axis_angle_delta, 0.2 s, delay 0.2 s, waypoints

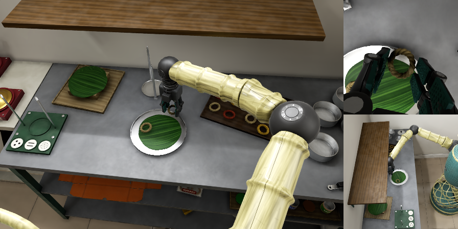R 844 -68 62, 1 0 -100, -32 -95 0, 48. Base. Camera 106 -189 958, 61 10 -78, 12 -99 -4

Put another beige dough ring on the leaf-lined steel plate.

position: -2.0 3.5 -0.6; rotation: 0.60 0.79 0.09 0.5; gripper: 4.7
base: 0.0 0.0 0.0
